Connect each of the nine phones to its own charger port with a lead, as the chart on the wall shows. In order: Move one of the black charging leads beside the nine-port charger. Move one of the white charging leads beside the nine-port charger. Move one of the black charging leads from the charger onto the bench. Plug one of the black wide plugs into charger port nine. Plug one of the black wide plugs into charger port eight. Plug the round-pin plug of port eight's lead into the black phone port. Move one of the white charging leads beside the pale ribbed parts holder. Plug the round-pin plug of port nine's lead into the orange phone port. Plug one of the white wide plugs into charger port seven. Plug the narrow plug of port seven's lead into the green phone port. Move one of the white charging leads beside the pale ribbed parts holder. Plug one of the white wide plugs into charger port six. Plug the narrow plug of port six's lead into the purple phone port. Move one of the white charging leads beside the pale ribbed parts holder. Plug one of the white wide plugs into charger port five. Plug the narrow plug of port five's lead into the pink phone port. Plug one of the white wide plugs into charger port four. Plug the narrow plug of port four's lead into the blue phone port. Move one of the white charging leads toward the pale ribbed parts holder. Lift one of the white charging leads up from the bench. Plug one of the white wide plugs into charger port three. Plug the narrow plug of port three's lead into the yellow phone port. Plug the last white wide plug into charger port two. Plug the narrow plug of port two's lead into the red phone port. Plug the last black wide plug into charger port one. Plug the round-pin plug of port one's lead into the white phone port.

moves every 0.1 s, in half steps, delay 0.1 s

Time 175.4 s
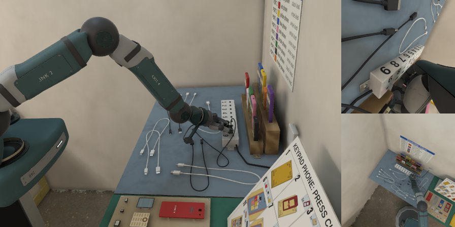C528 R548639466587543477513525596003t516533607i518559609m507545563e455535428

R506494502
R507496503
R506504502
R504508502
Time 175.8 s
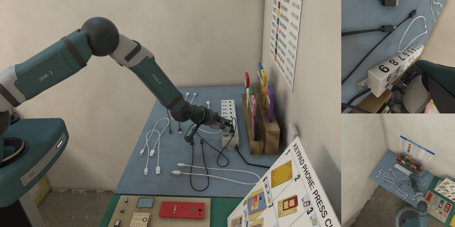C528 R549639467587543477513525596003t517533607i518559609m507545563e455535428

R502508501
R500508500
hold
hold
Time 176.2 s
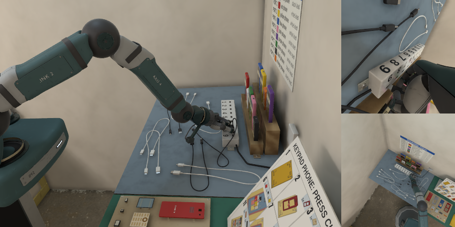C528 R550639467588542477513525596003t516533607i518559609m507545563e455536428

hold
R499504497
R499500497
R499496497
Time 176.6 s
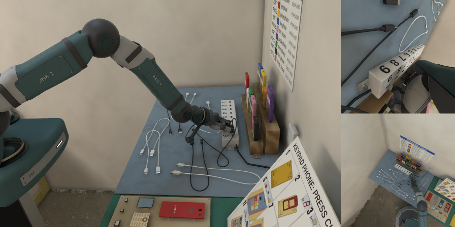C528 R550639467588543477513525596003t516533607i518559609m507545563e455536428

R494494498
R493494497
R491498496t502519489
R493502497
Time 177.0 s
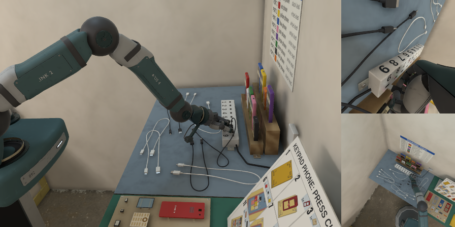C528 R549639467587543477513525596003t517533607i518559609m507545563e455535428

R494506498
R496508498
R499510497
R501508498
